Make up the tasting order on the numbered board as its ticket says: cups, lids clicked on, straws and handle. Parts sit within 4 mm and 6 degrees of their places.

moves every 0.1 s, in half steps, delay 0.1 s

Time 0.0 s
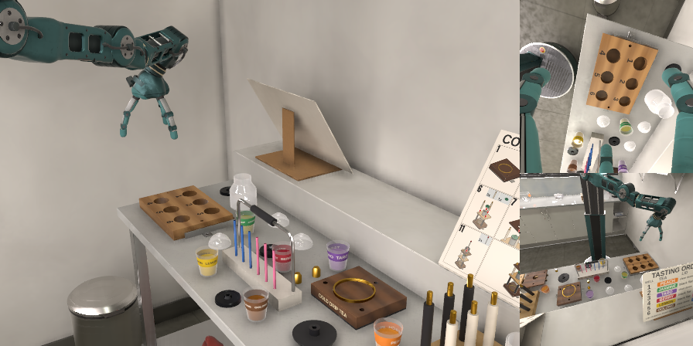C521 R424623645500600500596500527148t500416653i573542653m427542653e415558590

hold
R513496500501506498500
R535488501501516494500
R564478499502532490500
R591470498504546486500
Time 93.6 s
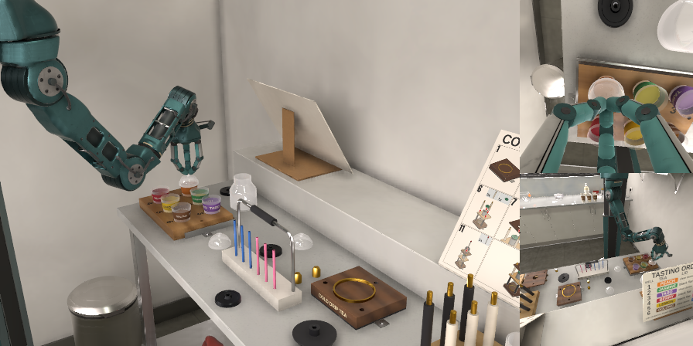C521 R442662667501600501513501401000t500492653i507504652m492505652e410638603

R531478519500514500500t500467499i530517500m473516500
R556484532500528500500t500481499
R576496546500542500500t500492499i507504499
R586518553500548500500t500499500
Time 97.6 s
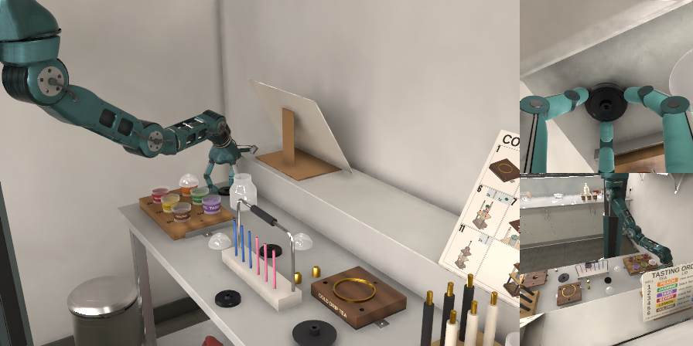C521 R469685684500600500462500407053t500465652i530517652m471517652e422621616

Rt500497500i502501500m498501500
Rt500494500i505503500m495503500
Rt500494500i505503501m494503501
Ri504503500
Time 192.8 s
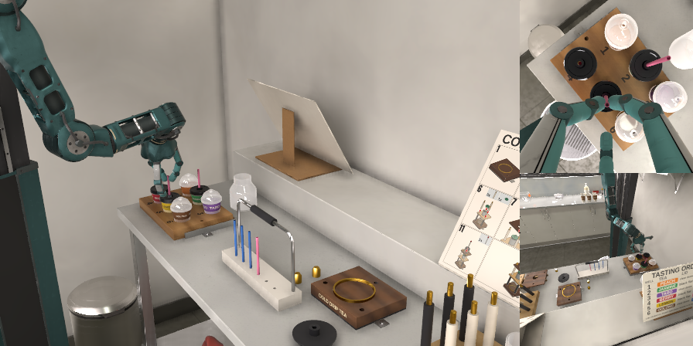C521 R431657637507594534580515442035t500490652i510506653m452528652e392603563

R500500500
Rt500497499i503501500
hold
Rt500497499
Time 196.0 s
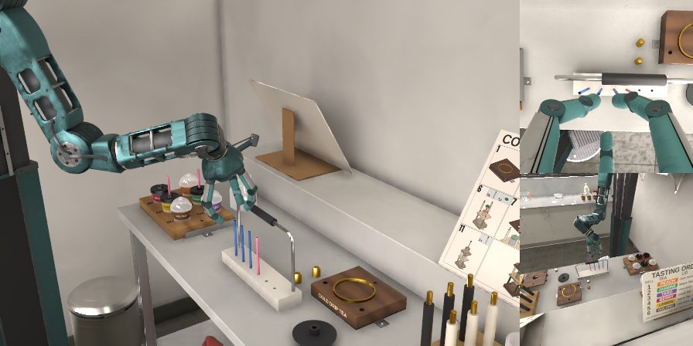C521 R486643554529594518504518402044t500482652i515509652m452528652e405600539

R521530464498508499500
R509516485
hold
hold
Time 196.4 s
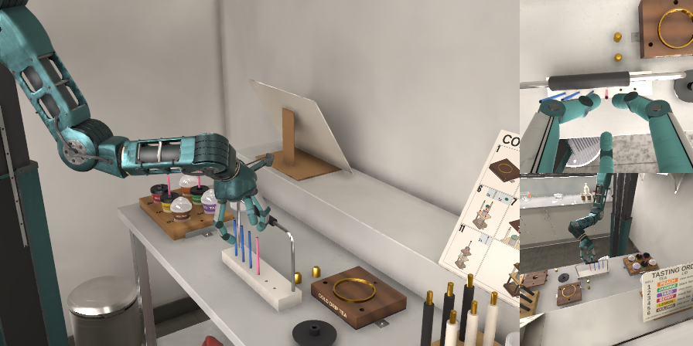C521 R491650545530594515496517402044t500482652i515509652m452528652e409598536

R499520502
R502540501
R502546501
R500540500
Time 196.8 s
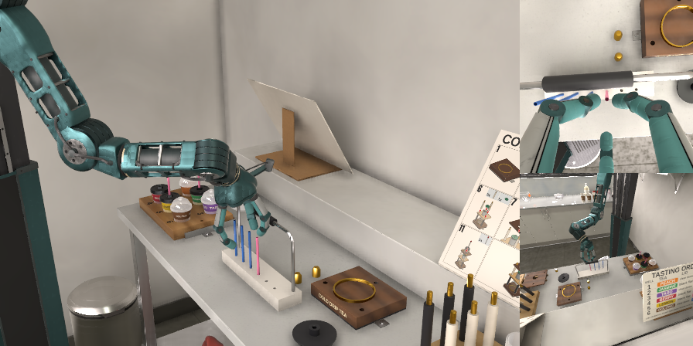C521 R491654545530594515496517402044t500482652i515509652m452528652e410598536

R498524499
hold
hold
hold
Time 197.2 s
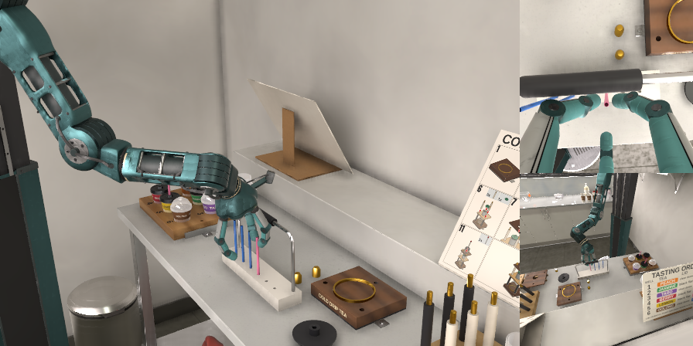C521 R491660545530594515496517402044t500482652i515509652m452528652e410597536

Rt500503500i497499500
hold
Rt500503500
Rt500503500i497499500
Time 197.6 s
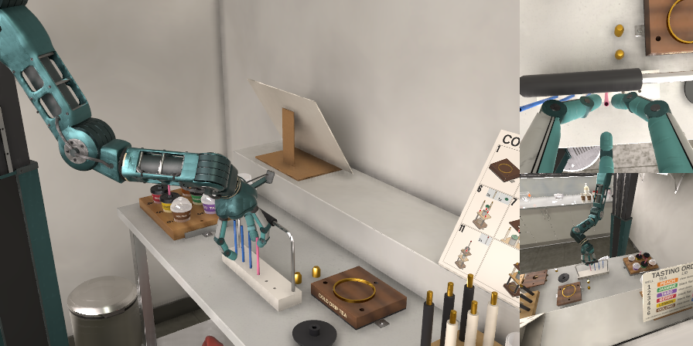C521 R491659545531594515496517401042t500484652i514508652m452528652e410597536

Rt500503500
Rt500504500i497499500
Ri497499500
hold
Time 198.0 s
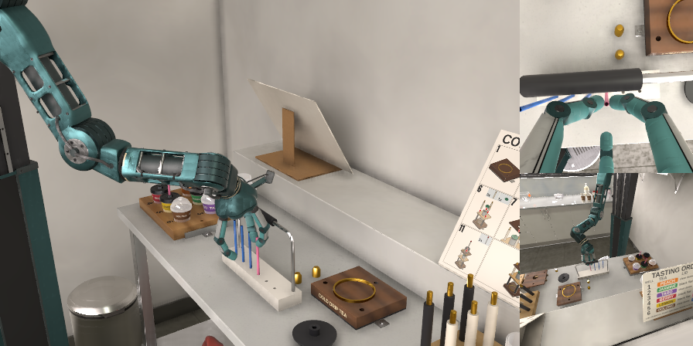C521 R491659545531594515496517401037t500488652i511507652m452528652e410597536

Rt500502500i497498500
Rt500503500
Rt500504499
Rt500505498i496498499
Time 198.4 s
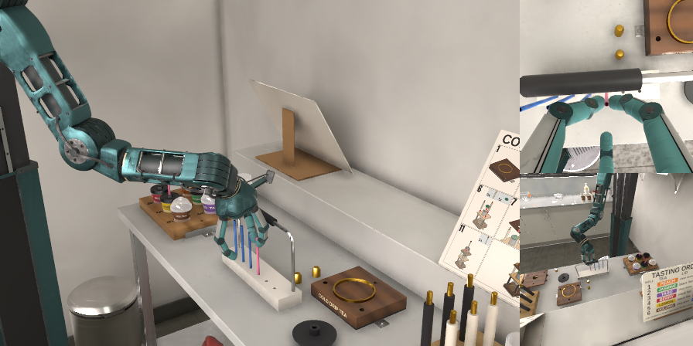C521 R491659545531594515496517401036t500489653i510506653m452528652e410597536

R500498500
R500480500t500503498i495497497
R500462500
R499460502
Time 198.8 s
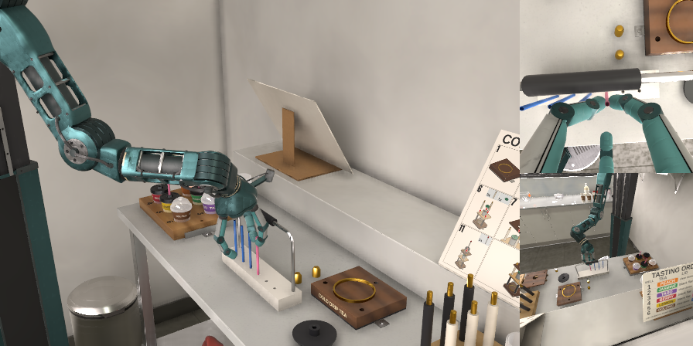C521 R491658545530594515496517401035t500491653i510506654m452528652e410598536

R491468505
R471474515502496501500
R451478526502492501500
R432478543500486500500
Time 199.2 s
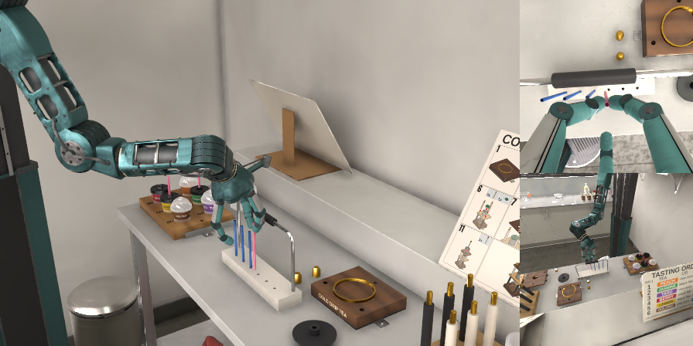C521 R488650546530594516497517402035t500490652i510506653m452528652e407599537

R417476561500480500500
R416476578500476500500
R422476587500476500500
R437478599500474500500
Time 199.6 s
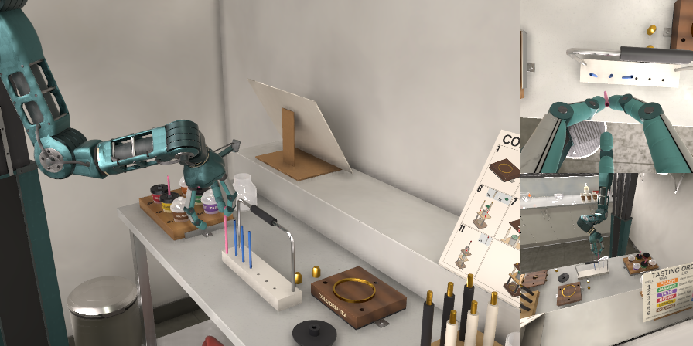C521 R472645559528594519511517402035t500490652i510506653m452528652e393604542

R451480605502472501500
R466480612502470501500
R478480615502470501500
R489480618502472501500
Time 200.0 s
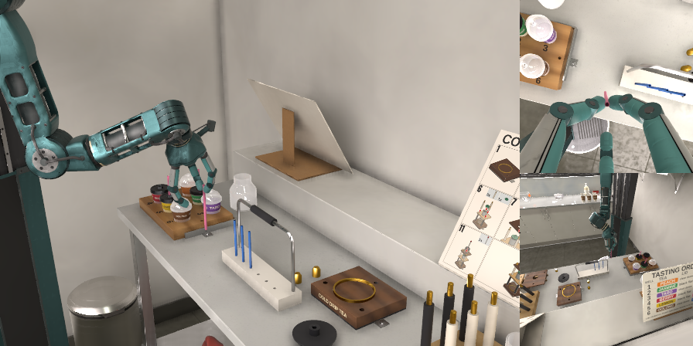C521 R460640582524594524531516406035t500490652i510506653m452528652e388605547

R497482620502472501500
R505484622502472501500
R510486621502474501500
R511490615502478501500
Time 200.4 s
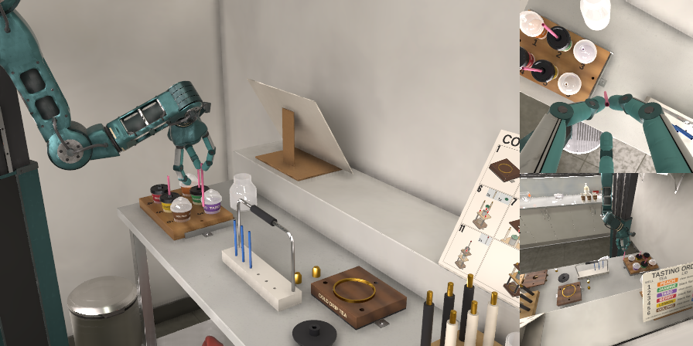C521 R458636608518594529550516415035t500490652i510506653m452528652e397603555

R510494602502482501500
R510498578503488499500
R507502552503492499500
R504502524
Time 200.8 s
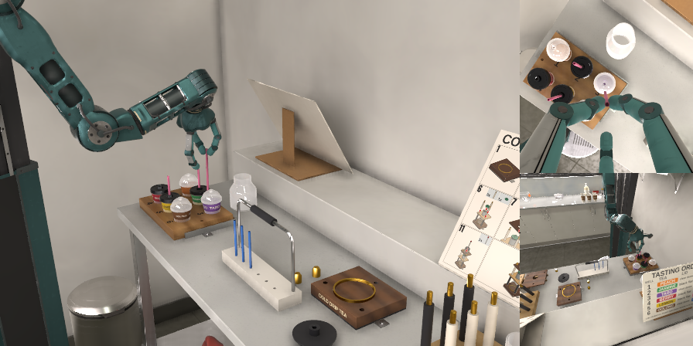C521 R460635628513594531560517422035t500490652i510506653m452528652e407597565

R501500507
hold
hold
R505504498
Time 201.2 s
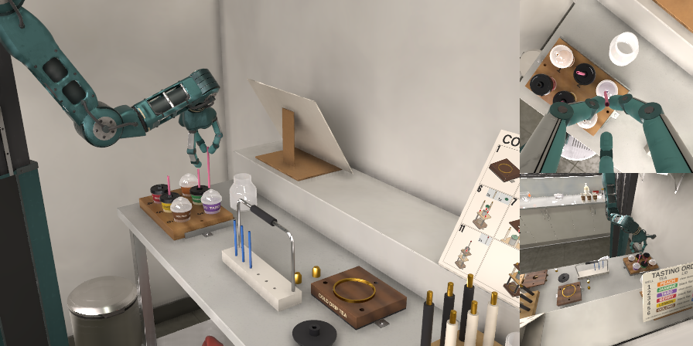C521 R460635633513594532562517424035t500490652i510506653m452528652e408596567

R508508497
R506506496
hold
hold
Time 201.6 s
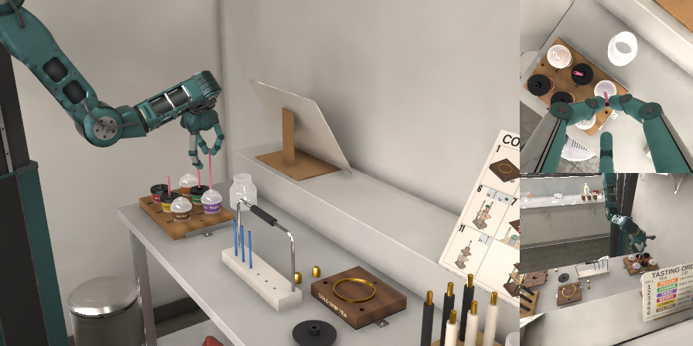C521 R461637632513594532562517423035t500490652i510506653m452528652e409596567

hold
hold
hold
R497502501
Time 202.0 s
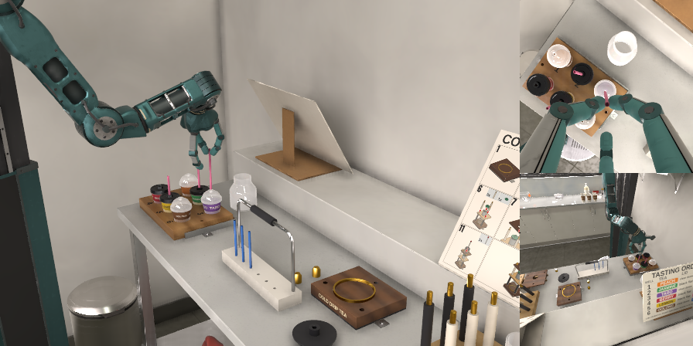C521 R461637632513594532562517424035t500490652i510506653m452528652e409596567

R498506499
R500512500
R500528500498500499500
R497544501
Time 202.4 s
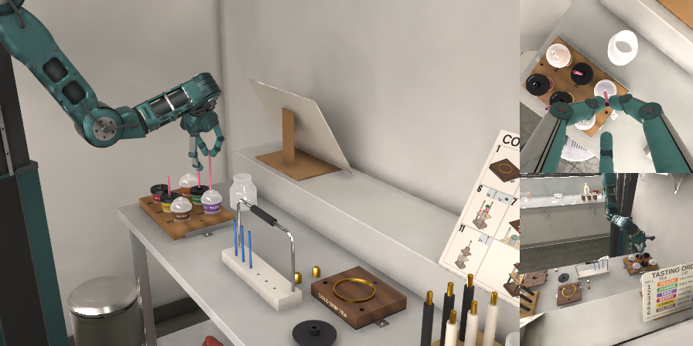C521 R461638632513594532562517423035t500490652i510506653m452528652e408596567

R495562502499500497500
R497574503498500495500
R497566501
R497546501499500497500
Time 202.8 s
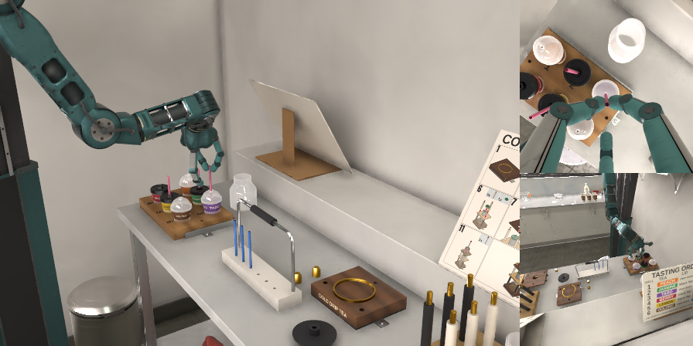C521 R460651633515594530562515423035t500490652i510506653m452528652e407597567

R498522499
R498506499
hold
hold
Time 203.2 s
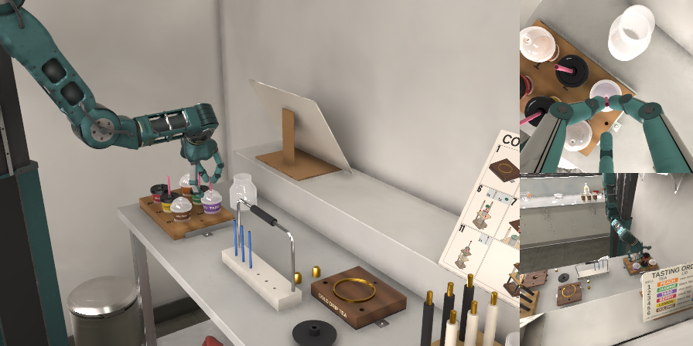C521 R460657633516594530563514423035t500490652i510506653m452528652e407597567

Rt500497499i503501500
hold
Rt500497499
Rt500497499i503501500
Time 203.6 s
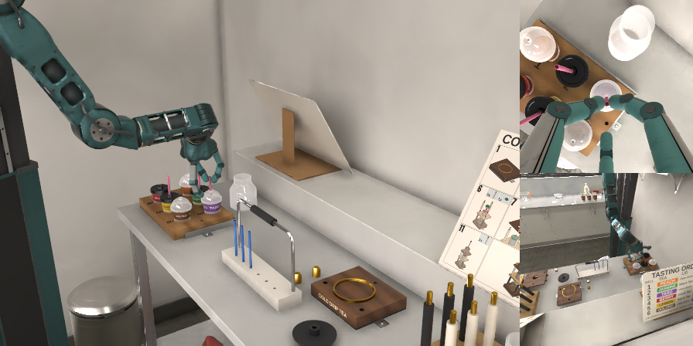C521 R460657633516594530563514423037t500489652i511506653m452528652e406597567

Rt500495501
Ri503501500
hold
hold
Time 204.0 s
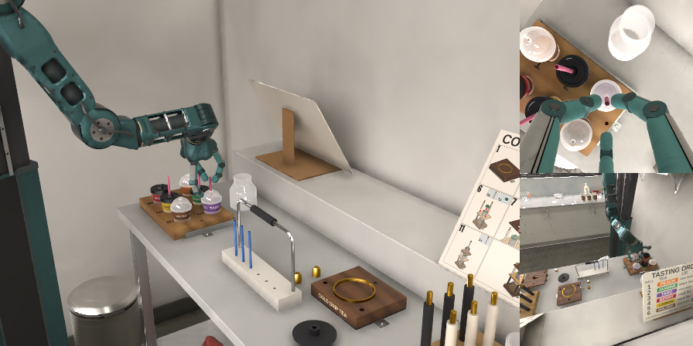C521 R460657633516594530563514423043t500483652i514508653m452528652e406597567

hold
R500484500
R502470496i500500499
R507468481500504500500
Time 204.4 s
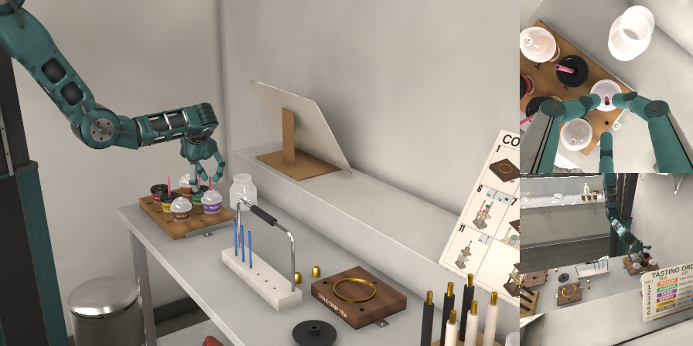C521 R460656633516594530563514423044t500483652i515509653m452528652e406597567

R513472462499508502500
R522468433499514502500
R529464408497520503500
R534464392497526503500
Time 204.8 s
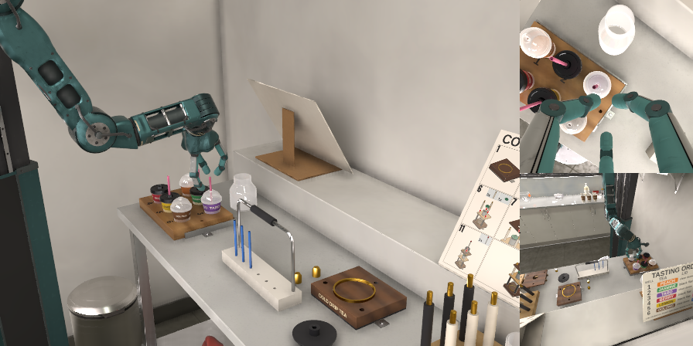C521 R463649624517594529558514420044t500483652i515509652m452528652e405599563

R538464385497532503500
R539466383496534505500
R539468383496536505500
R541474382496536505500
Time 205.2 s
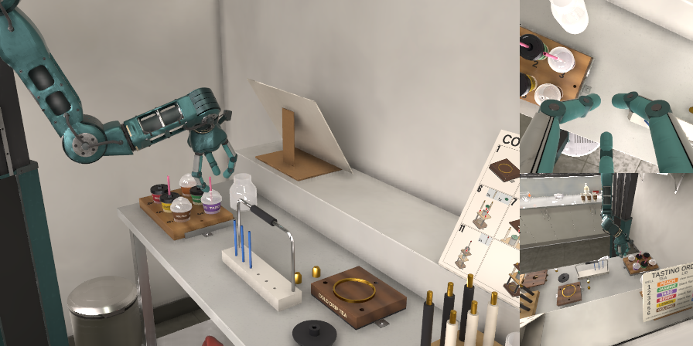C521 R471641600520595523538514409044t500483652i515509652m452528652e403601554

R542482381497536505500
R543494379497534505500
R539512382496532505500
R535534395497528503500
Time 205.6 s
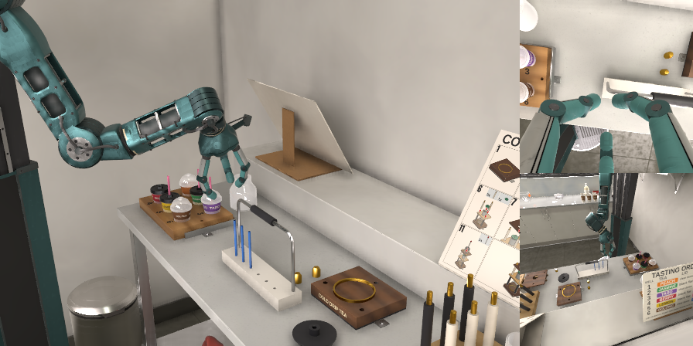C521 R480637574522596516512514402044t500483652i515509652m452528652e406600546

R530550412499520502500
R521550441499512502500
R511540466497508501500
R505522485
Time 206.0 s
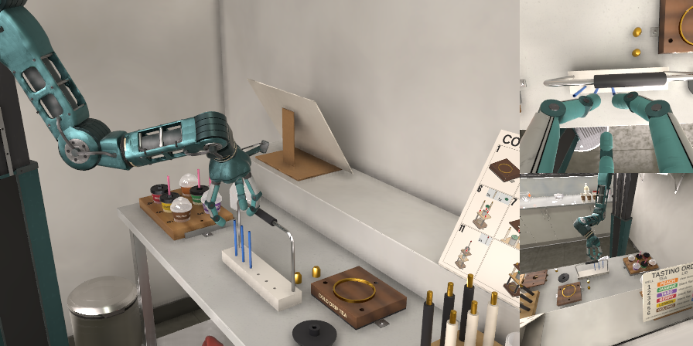C521 R486646554521597512496513401044t500483652i515509652m452528652e408599540

hold
hold
R499500502
R500504500
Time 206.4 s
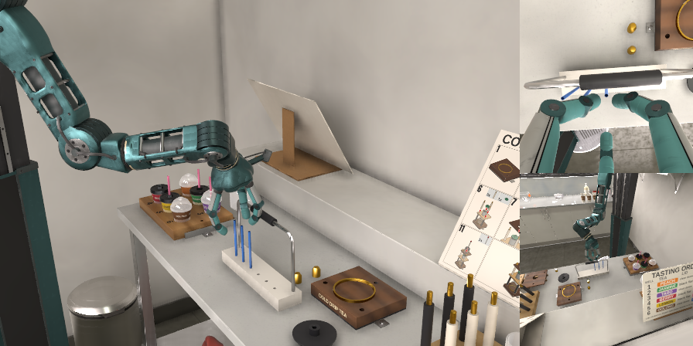C521 R487649552522597511494512401044t500483652i515509652m452528652e408599540

R500522500
R502540501
R501546503
R500540500
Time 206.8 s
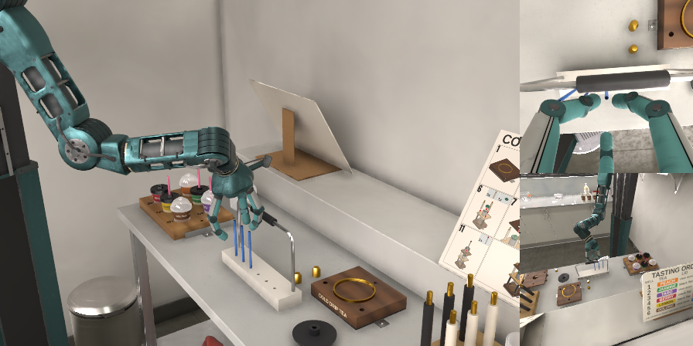C521 R487652552521597510494512401044t500483652i515509652m452528652e409599540

R498524499
hold
R500500500
hold
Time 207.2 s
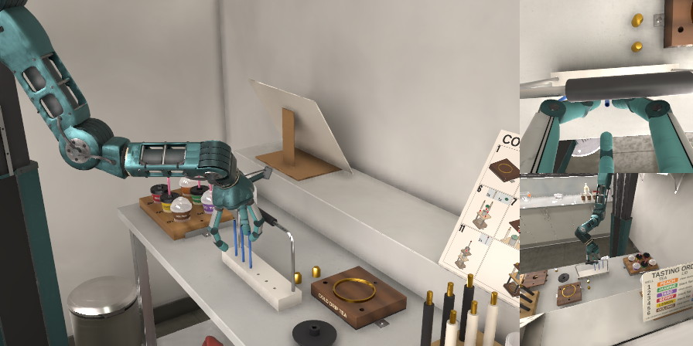C521 R487659552521597510494512401044t500483652i515509652m452528652e409599540

Rt500503500i497499500
hold
Rt500503500
Rt500503500i497499500
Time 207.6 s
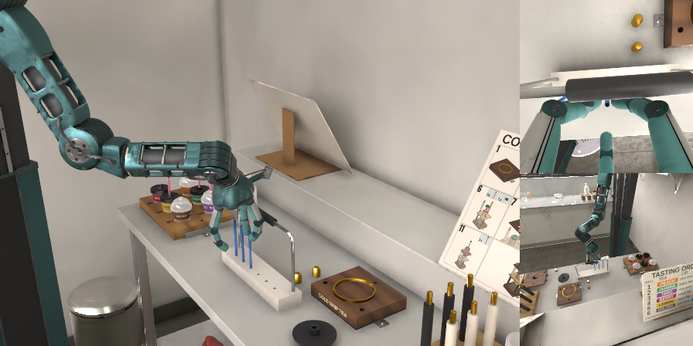C521 R487659552522597510494512401042t500485652i514508652m452528652e409599540

Rt500503500
Rt500504500i497499500
Ri497499500
hold
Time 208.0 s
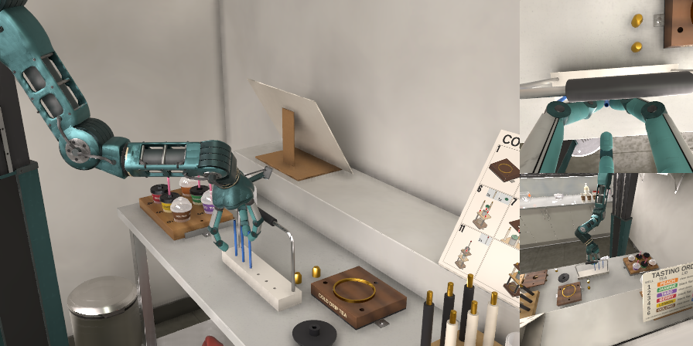C521 R487659552522597510494512401037t500488652i511507652m452528652e409599540

Rt500502500
Rt500503499i497498500
Rt500504499
hold
